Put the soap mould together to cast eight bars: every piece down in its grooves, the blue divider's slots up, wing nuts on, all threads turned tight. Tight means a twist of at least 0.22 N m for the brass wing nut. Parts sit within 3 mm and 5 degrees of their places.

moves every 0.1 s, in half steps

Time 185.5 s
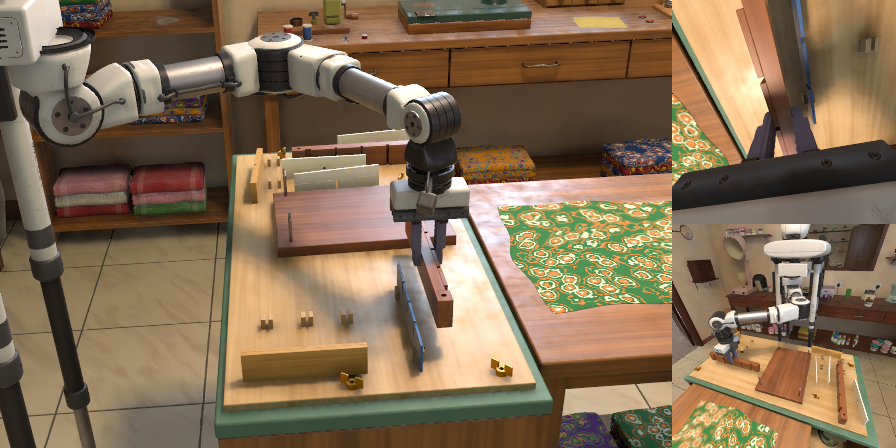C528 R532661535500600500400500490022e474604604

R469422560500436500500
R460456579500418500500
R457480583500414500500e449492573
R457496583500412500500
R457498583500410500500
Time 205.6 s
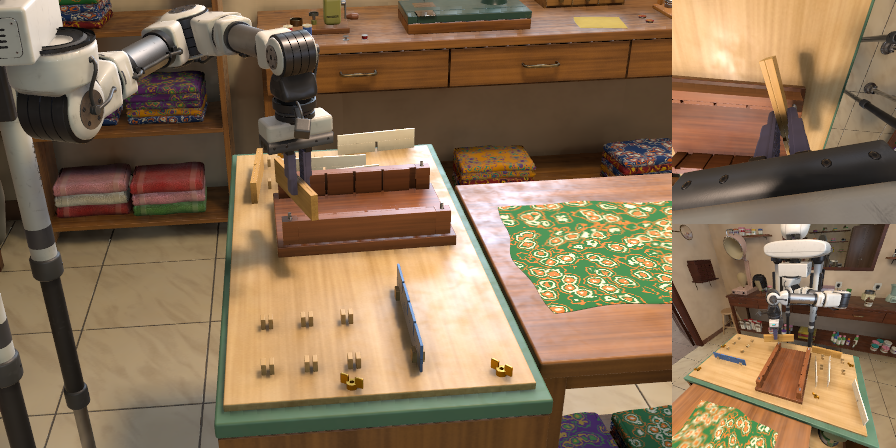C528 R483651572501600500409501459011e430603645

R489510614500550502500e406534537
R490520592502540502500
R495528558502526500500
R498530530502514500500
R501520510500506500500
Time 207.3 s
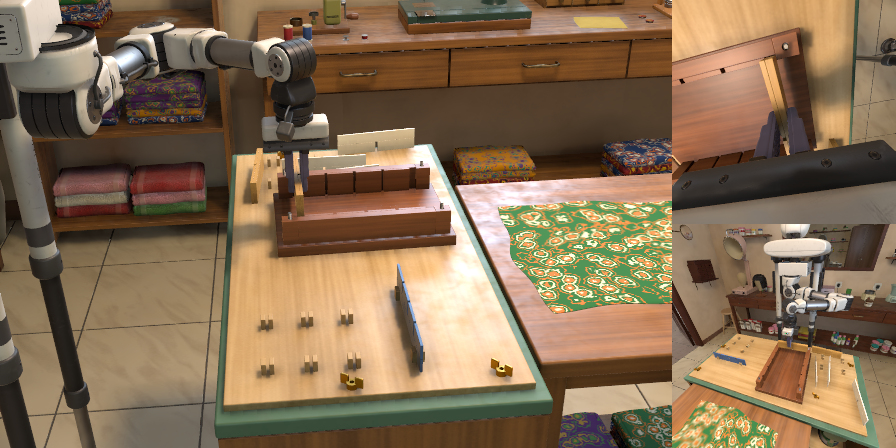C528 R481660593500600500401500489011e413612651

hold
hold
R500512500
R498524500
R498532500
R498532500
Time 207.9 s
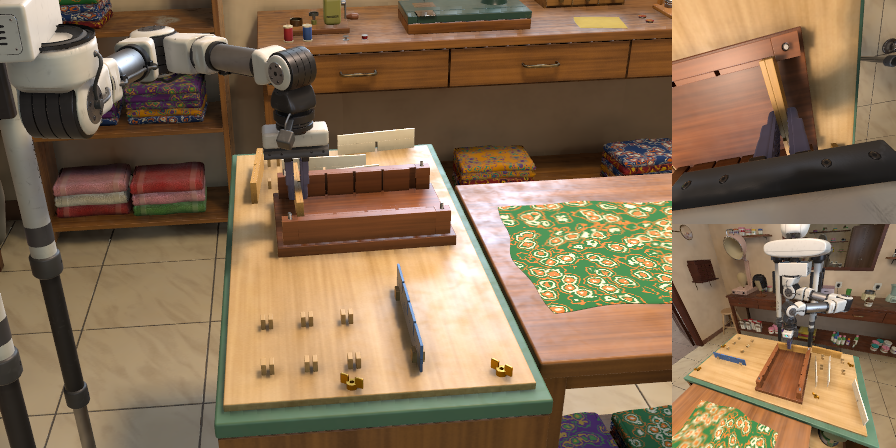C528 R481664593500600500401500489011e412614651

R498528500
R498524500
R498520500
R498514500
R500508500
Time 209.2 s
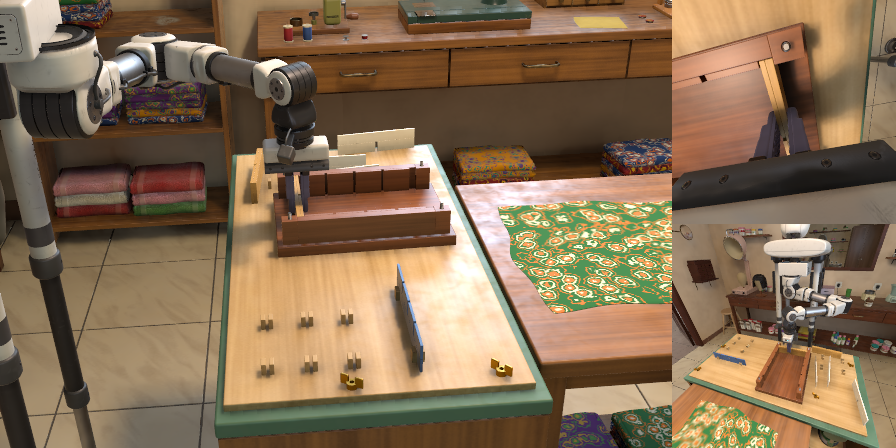C528 R481670593500600500401500489011e412616651

hold
hold
hold
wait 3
R500484500
R497466504
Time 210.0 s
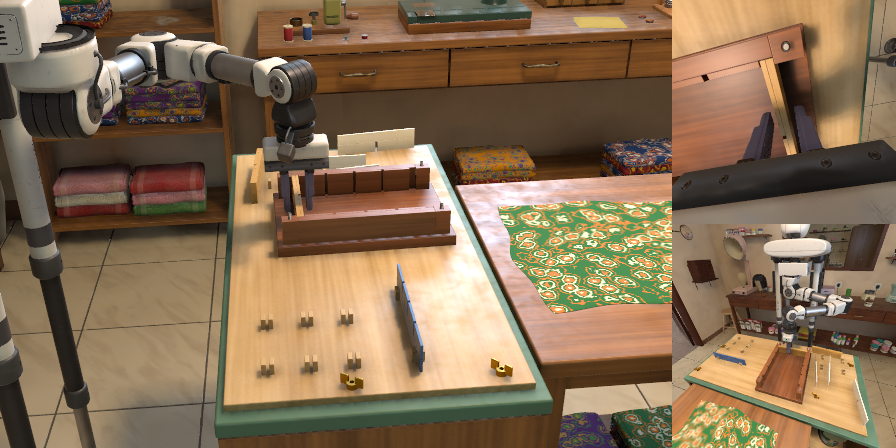C528 R481668593500600500401500489028e412616651

R491444517
R481434536500502500500
R465446572500504500500
R449472602500506500500
R440490620500508500500e374510504
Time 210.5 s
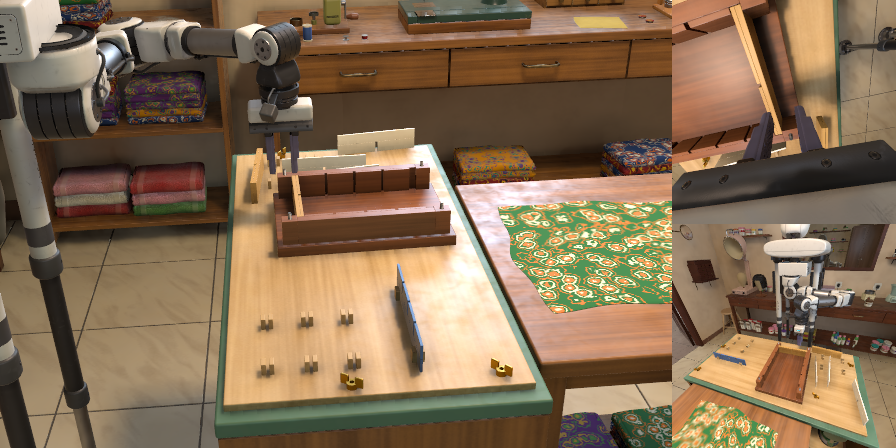C528 R474657606501600500400501492028e398609653

R439498622500508500500
R442504617500508500500
R446510607500506502500
R457524587500504502500
R468538564502504500500
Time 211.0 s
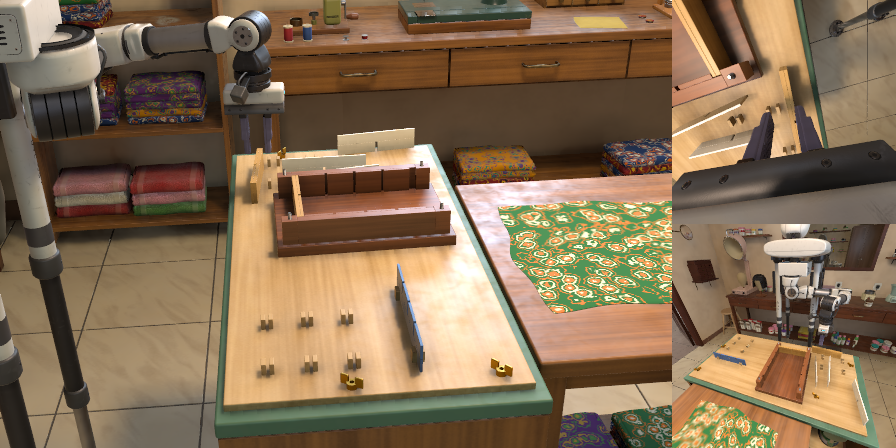C528 R460658634500600499400500498028e372613651

R483542536
R491538517
R497524504
R500510500500500500500
hold
hold
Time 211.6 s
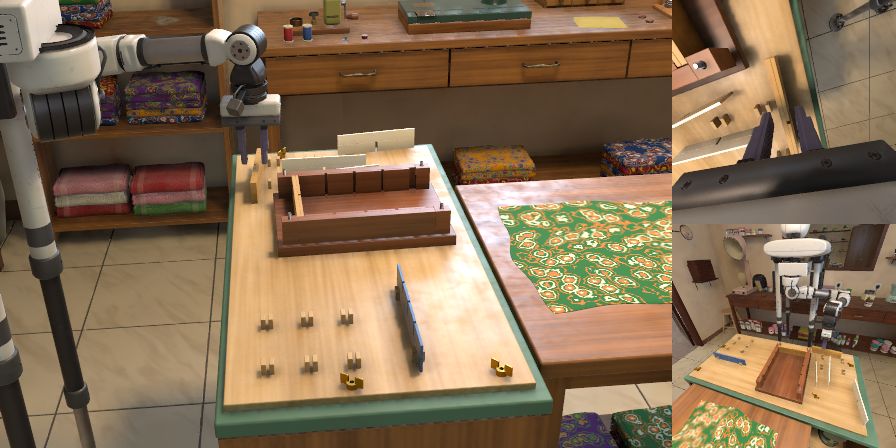C528 R458666639500600500400500499028e368616649

R502510502
R502522502
R500530502
R500532500
R500530500e503522496
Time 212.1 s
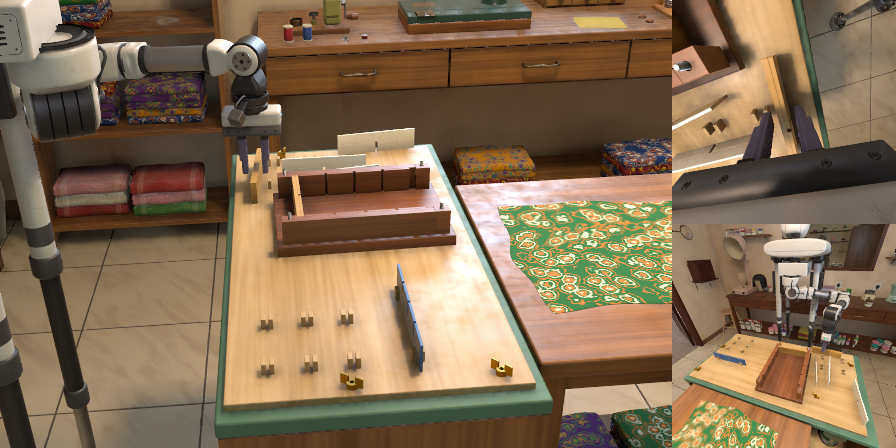C528 R458672639500600500400500499028e368618649

R500526500
hold
R500506500
hold
R500500498500500500472
hold
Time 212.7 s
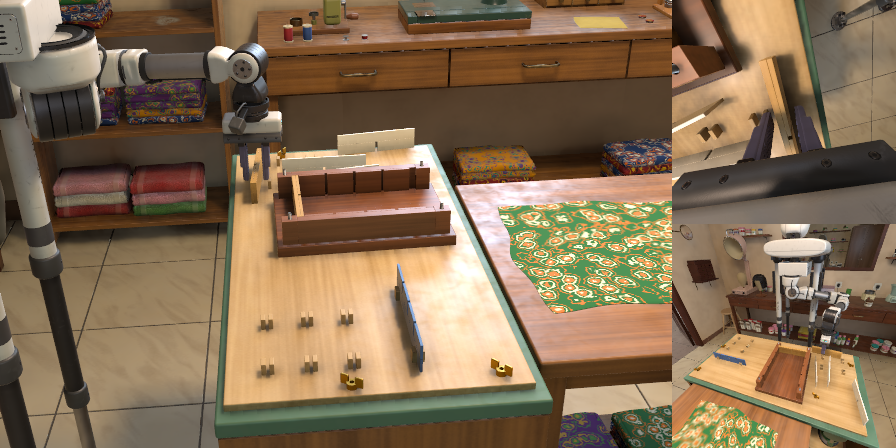C528 R458675639500600500400500499028e368621649

hold
hold
hold
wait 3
R500480500
R502454500
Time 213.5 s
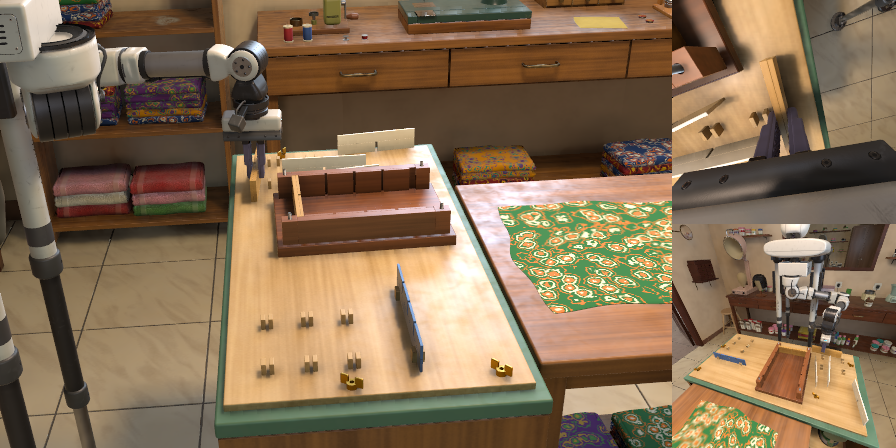C528 R458672639500600500400500499011e368621649

R504420501
R513398494e521428511
R550404475500498500500
R590428453
R621464437500496502500e637450518
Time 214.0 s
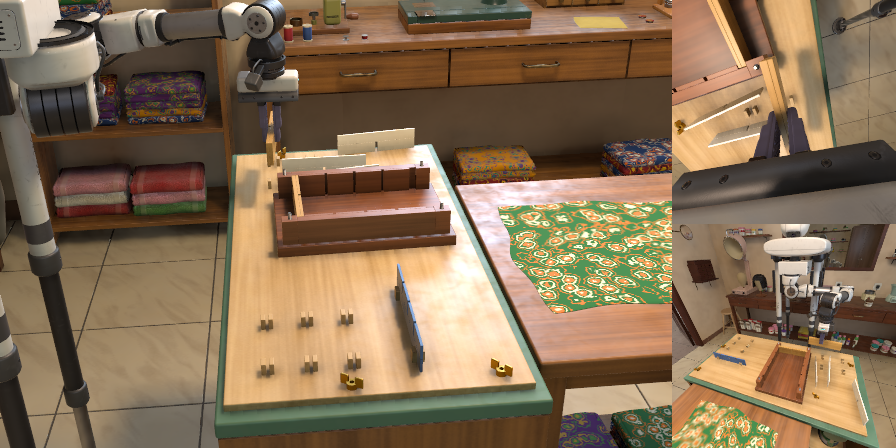C528 R467653634500600500400500498011e379607652

R633486433500494500500
R636498431
R636500431500496498500
R636502431500496498500
R636502431500494498500
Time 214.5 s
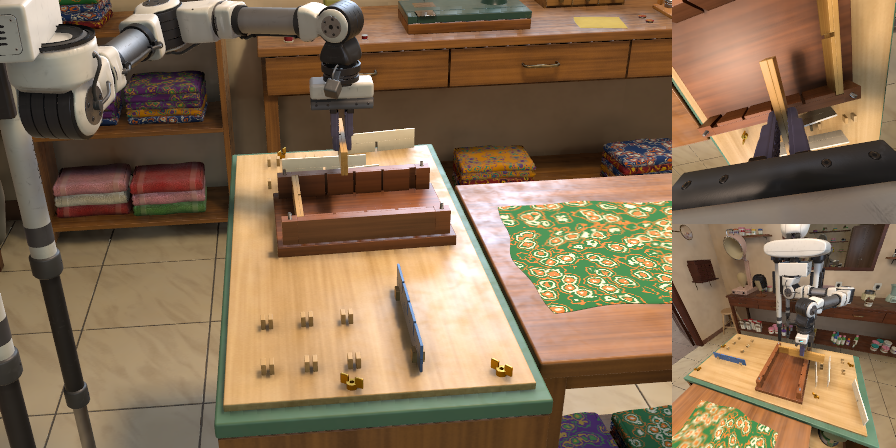C528 R504651615500600500400500494011e417600650

R638502431500494498500
R633504435
R620510443500496498500
R598518452
R565528469
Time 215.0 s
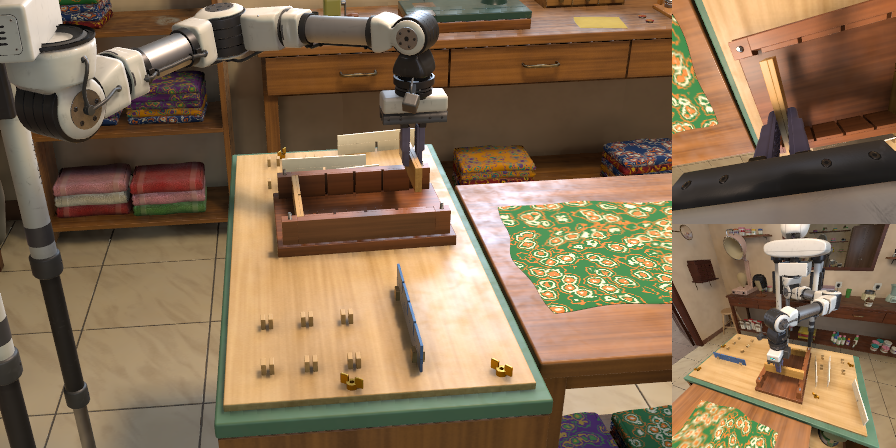C528 R534653599500600499400500490011e448600635

R537534485502498498500
R514526498
hold
hold
hold
hold
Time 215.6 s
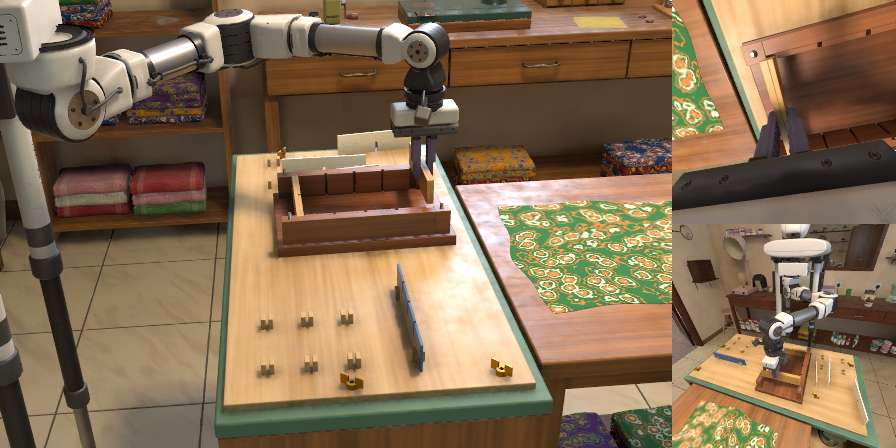C528 R537657598501600500401501489011e452602632

R500502500
R500504498500500502500
R500508498
R500510498
R500510500
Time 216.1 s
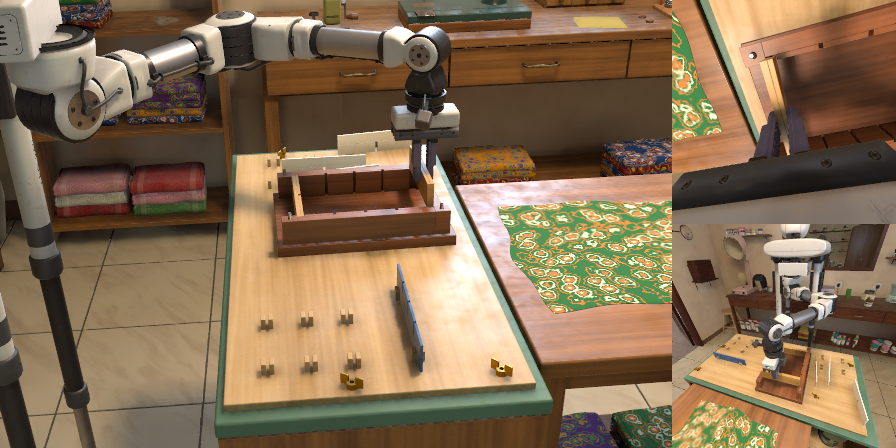C528 R537659598500600500401500489011e452602631

R500508500
R500508500
hold
hold
hold
R500512500
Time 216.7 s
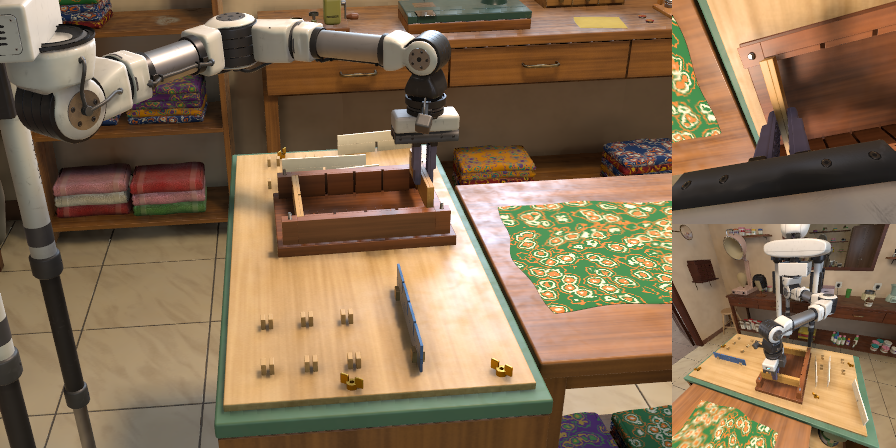C528 R537660598500600500401500489011e453603631

R500524500
R500532500
R502532500
R502530502
R502524502
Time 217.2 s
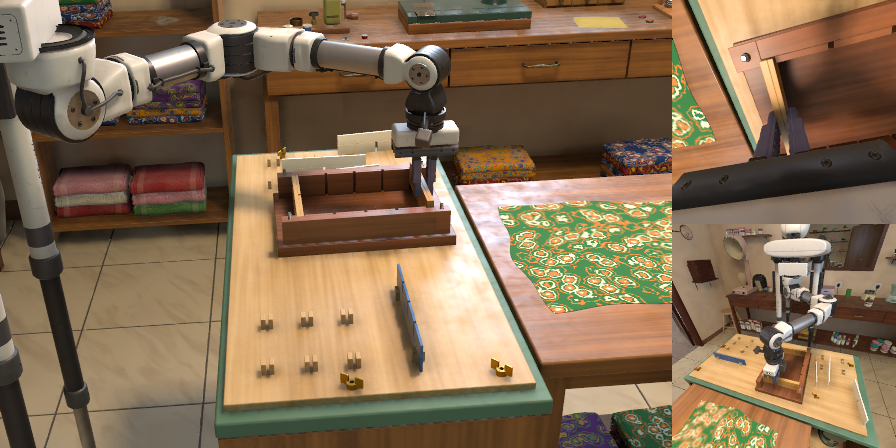C528 R537667598500600500401500489011e453607631

R500518500
R500514500
R500510500
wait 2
R500500500
hold
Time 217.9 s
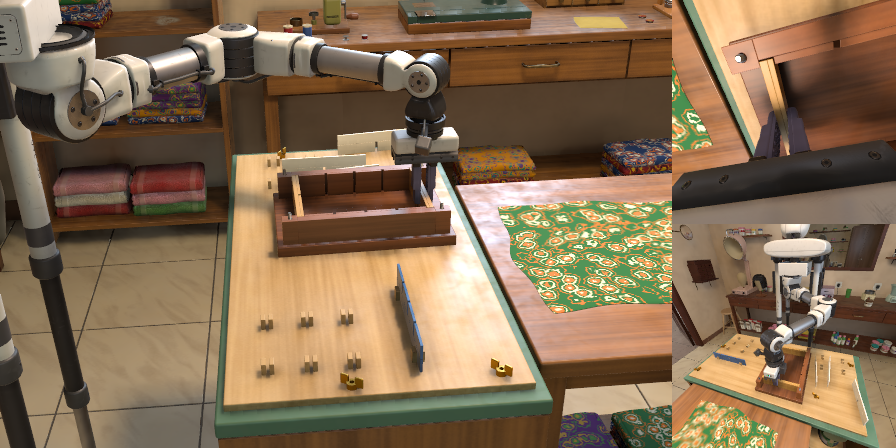C528 R537670598500600500401500489011e453608631

hold
hold
R500500500500500500517
hold
hold
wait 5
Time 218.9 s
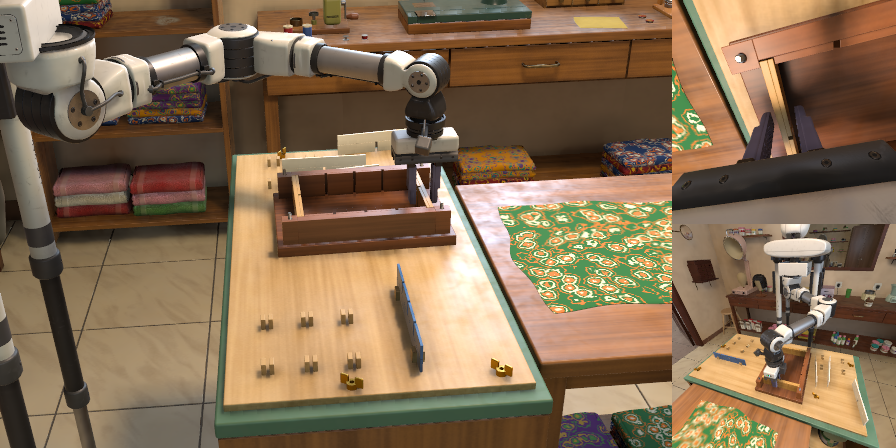C528 R537670598500600500401500489028e453608631

R500484500
R501466496
R497442477
R493434450500502500492
R487450411
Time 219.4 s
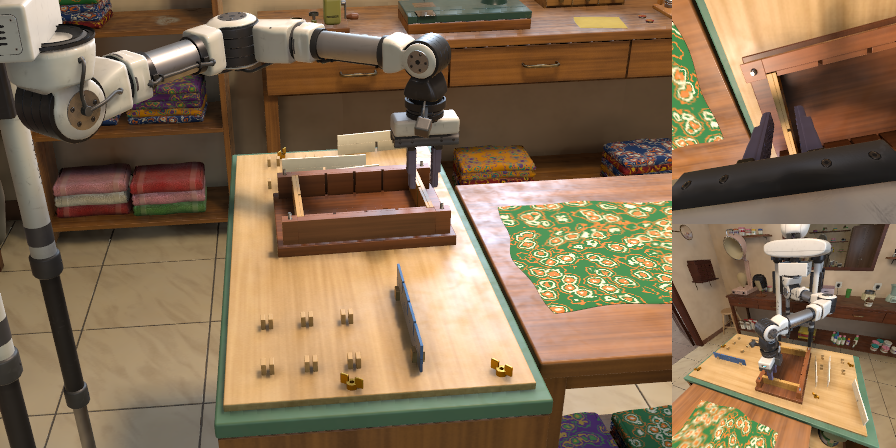C528 R536658592500600500401500490028e453603631

R482476378
R478494361
R478500359
R478500359
R478500359500502500500
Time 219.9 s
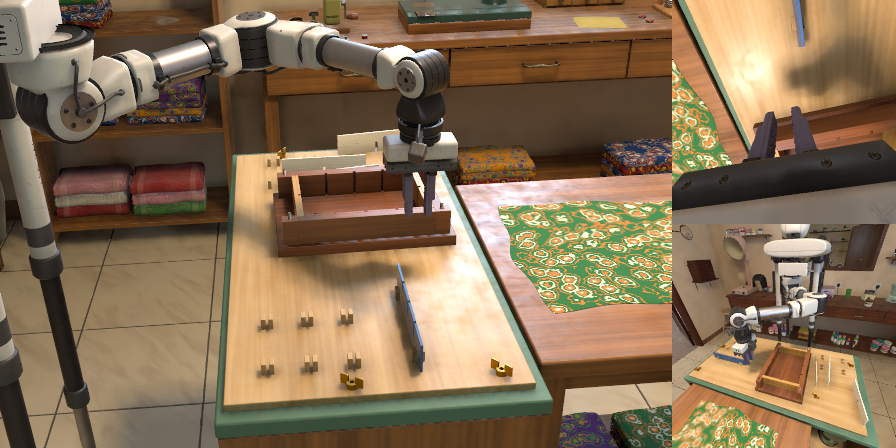C528 R531657557500600500400500490020e463600620

R478500359
R478502359
R479504366e546508422
R482508374498502500500
R485522397
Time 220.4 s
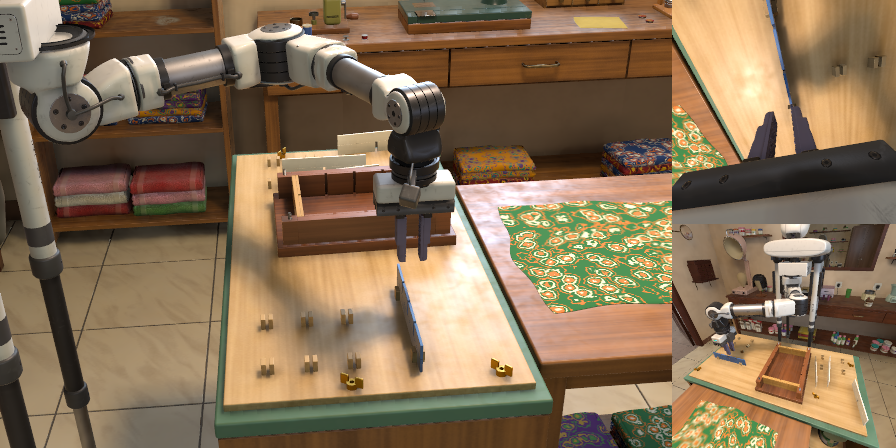C528 R525658523500600500400500492020e475601601

R489536424
R494544457
R497540479
R499524496
hold
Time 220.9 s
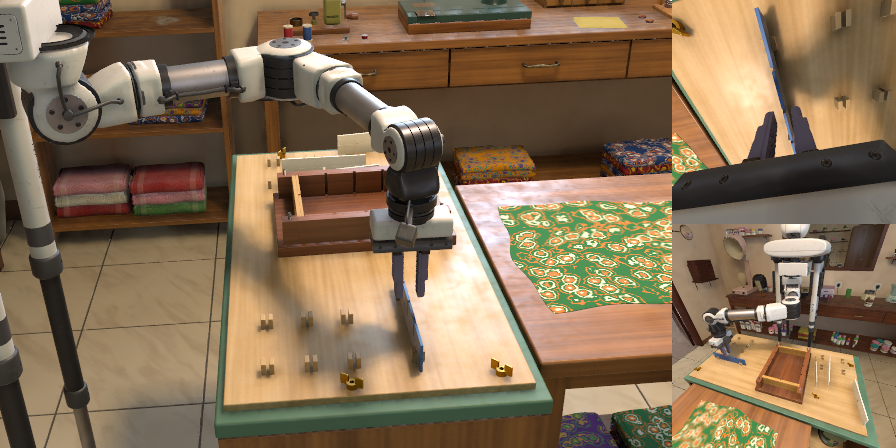C528 R524666515500600500400500492020e479605593

R500500500
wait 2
R500518500
R500536500
R500546500
R500540500
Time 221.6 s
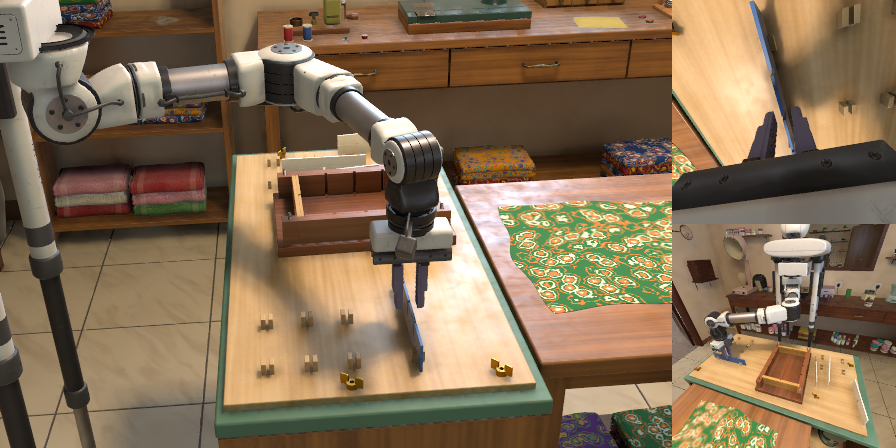C528 R524672515500600500400500492020e479608593

R500524500
hold
hold
R500500500500500500480
hold
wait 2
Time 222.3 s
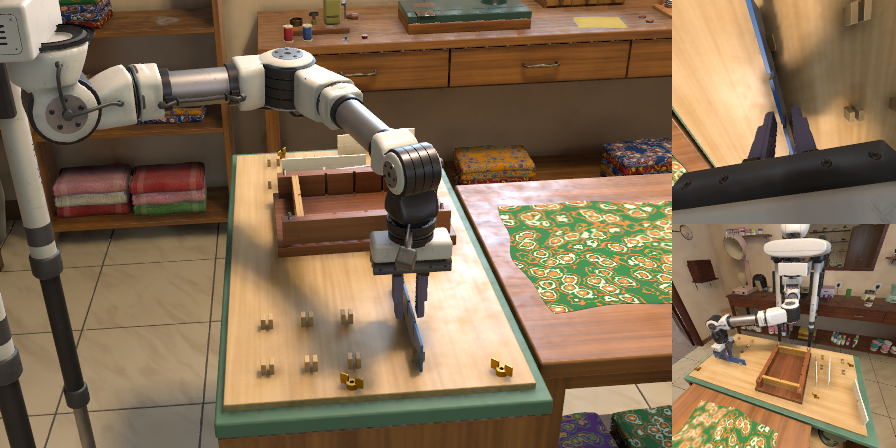C528 R524675515500600500400500492020e479609593

hold
hold
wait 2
R500480500
R500454500
R499418504
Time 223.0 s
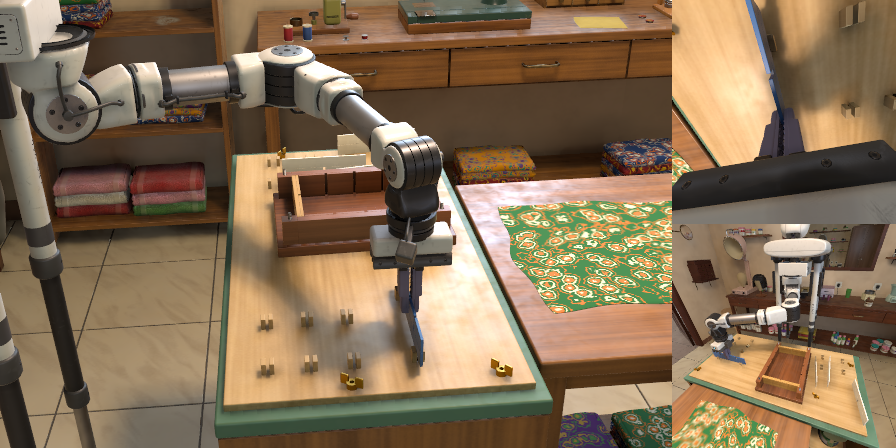C528 R524671515500600500400500492004e479607593

R498398514500506500500
R490402555500528500500
R481426598500552500500
R474460632500568502500e443492609
R473486644502574502500e433510613
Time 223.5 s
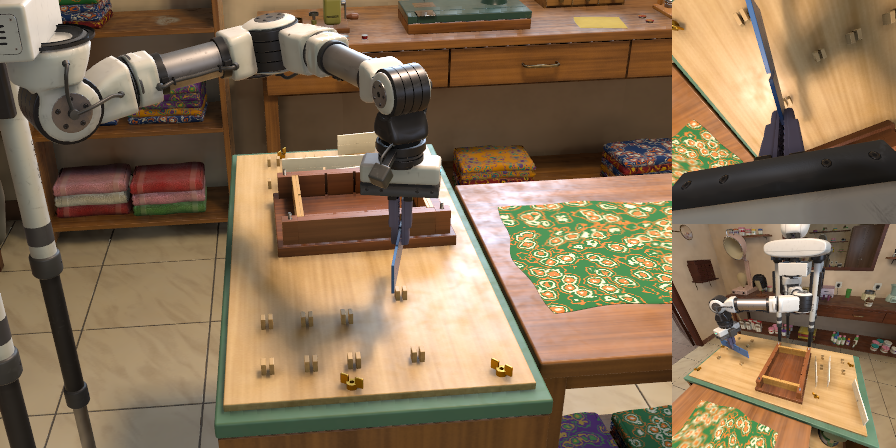C528 R521651532501600500402501522004e471598608

R472500649502578502500
R472502649500580500500
R472502649500578502500
R472500648500578502500
R472500646500578502500
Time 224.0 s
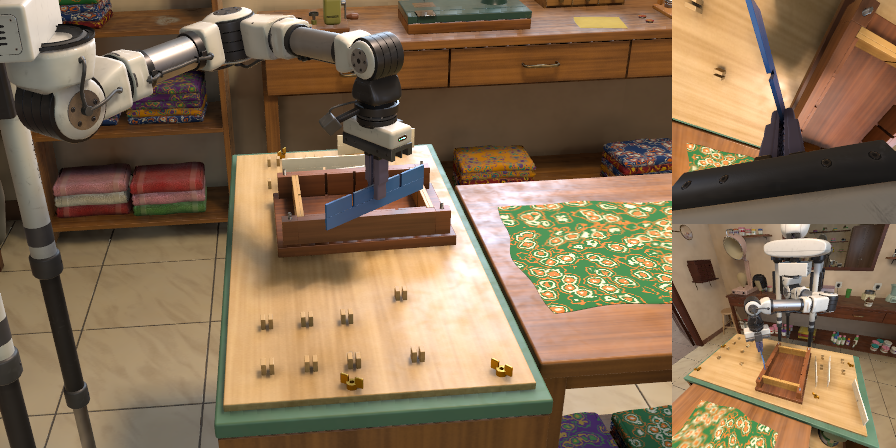C528 R514651569500600499438500579004e450601633

R473502642500576500500
R475510626502566500500
R481518602502554500500
R488528565500536500500
R495530536500520500500
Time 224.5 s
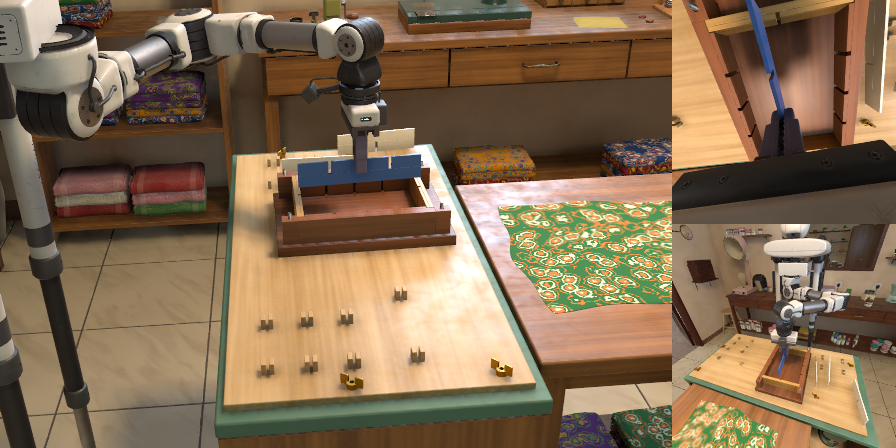C528 R508654598500600499485501599004e431605645

R498522514
hold
R500502500500502500500
hold
R500500500500500500500
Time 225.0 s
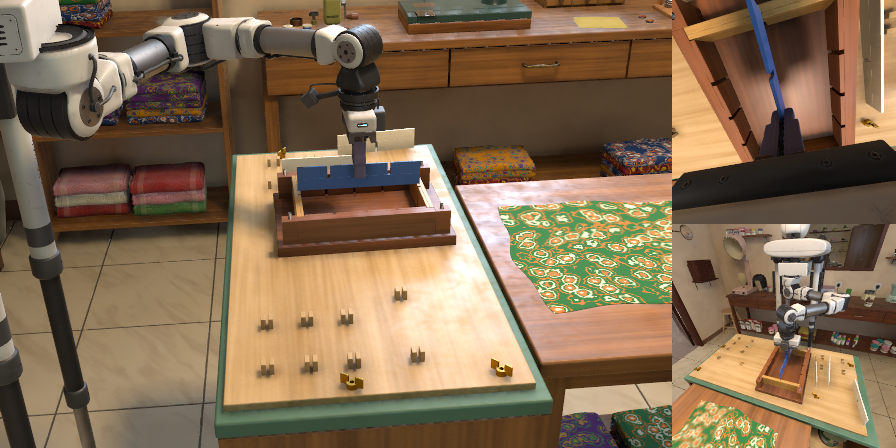C528 R508657600500600500490500599004e430606646

R500502500
R500506500
R500510500
R500510500
R500510500
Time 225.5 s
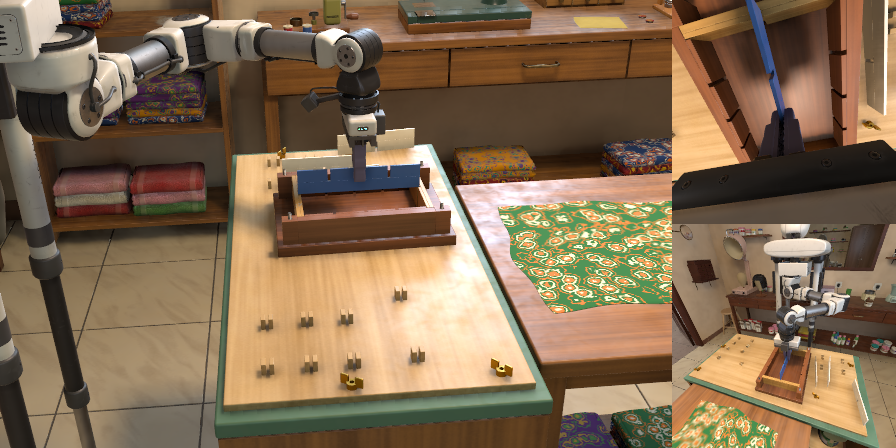C528 R508659600500600500489500599004e430607646

R500510498
R500508498
hold
hold
hold
R500512500
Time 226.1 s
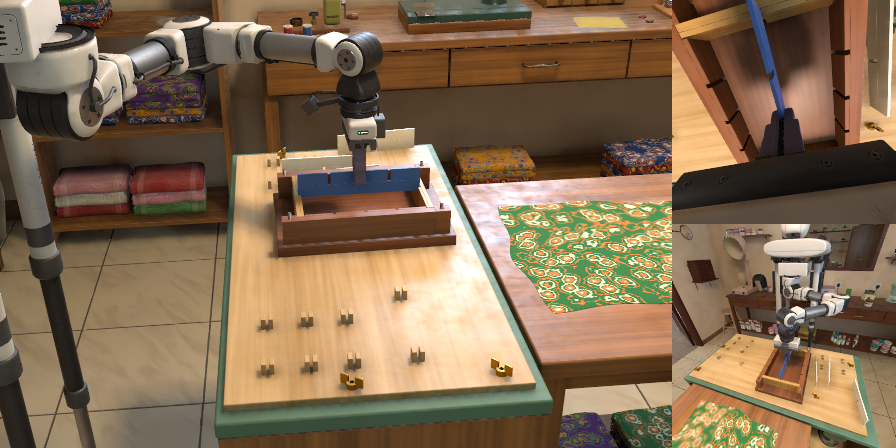C528 R508660600500600500489500599004e430608646

R502524500
R502532502
R500532502
R500528500e498524500
R500524500e498522500
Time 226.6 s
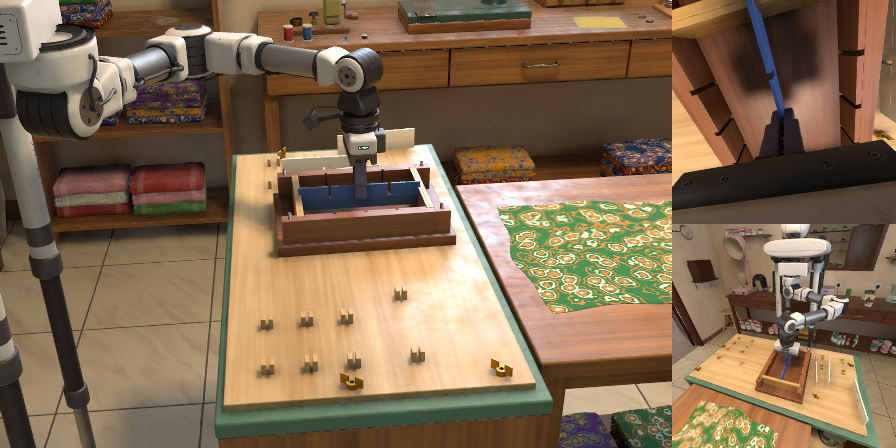C528 R508668600500600500489500599004e430611646

R500520500e502512498
R500516500
hold
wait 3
R500502500500502500517
hold
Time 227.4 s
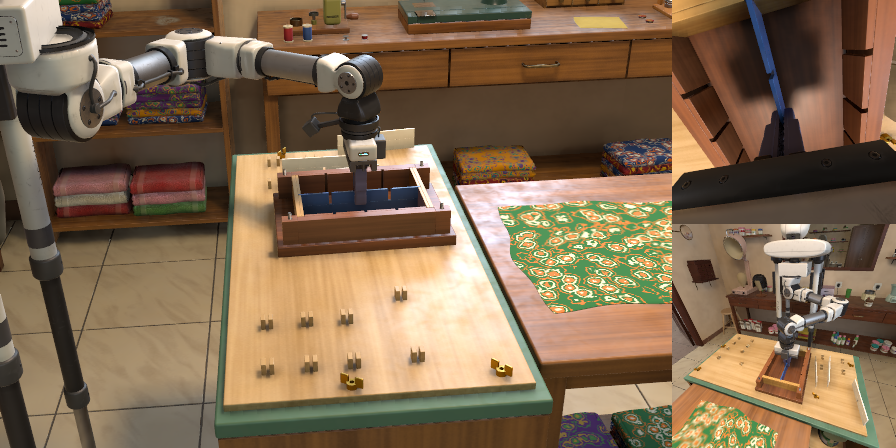C528 R509670600500600500489500599004e430613646

hold
hold
hold
hold
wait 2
R500482500
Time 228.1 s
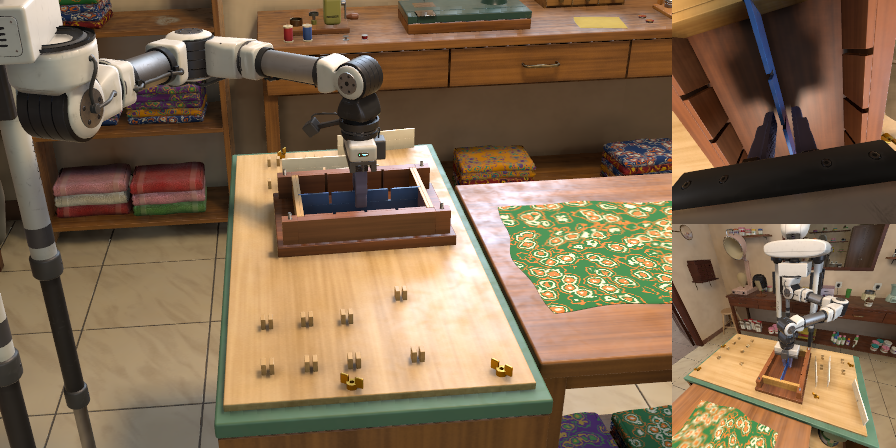C528 R508670600500600500490500599021e430613646

R500460502
R494434513500498500500
R485424534500496500500
R469440574500492500500
R454468608500488500500
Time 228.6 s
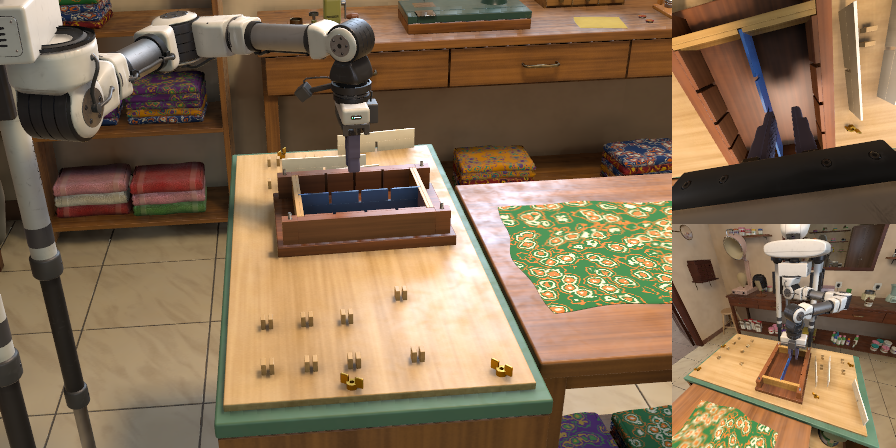C528 R504656610500600500486500599021e425606648

R447496624500488500500
R449510616500488500500e416512522
R460530591500490500500
R472544565
R485550534500498502500
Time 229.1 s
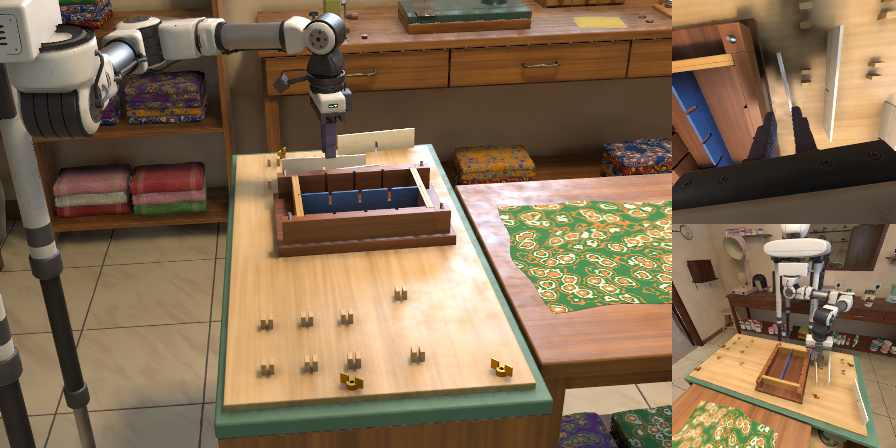C528 R494661634501600500478501598021e406609653

R494542515
R499524504
R500510502
hold
hold
hold
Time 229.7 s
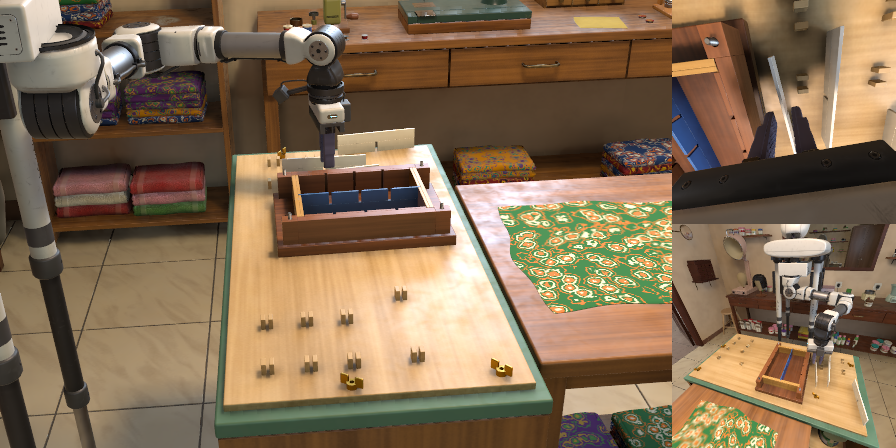C528 R494666635500600499478500598021e405612653

R500516500
R500534500
R500544498500498500500
R500540498
R500524500
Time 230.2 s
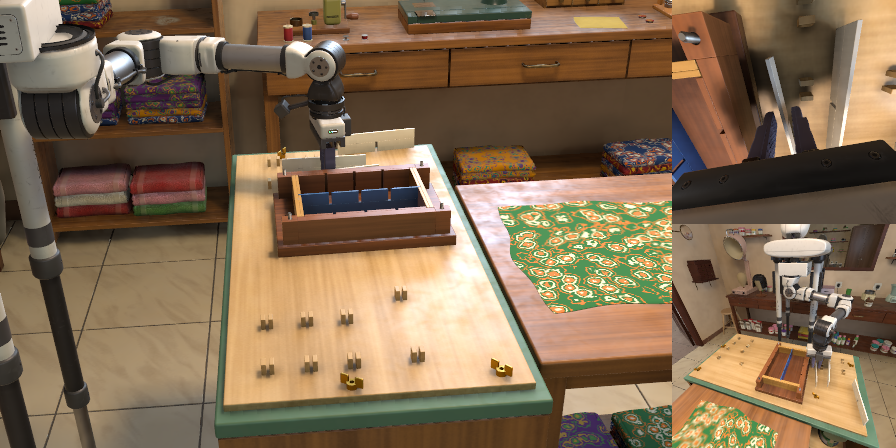C528 R494674634500600500477500597021e405615653

R500510500
hold
R500500500500500498480
hold
hold
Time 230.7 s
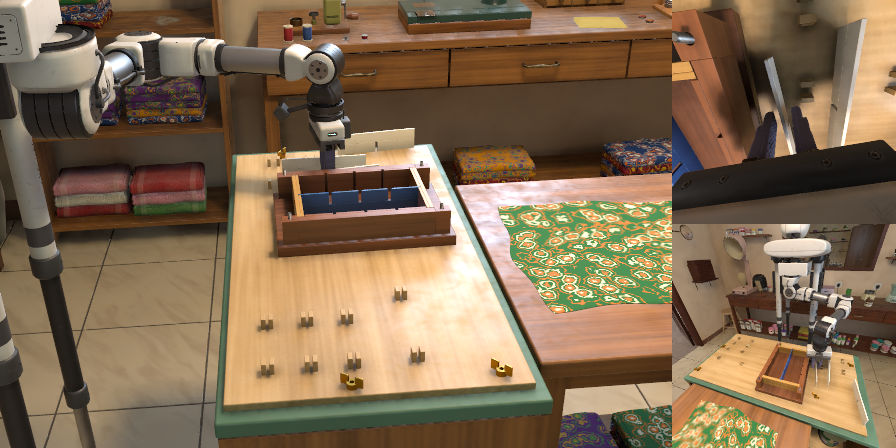C528 R494675635501600500477500597021e404616652

hold
hold
hold
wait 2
R500482500
R500462500
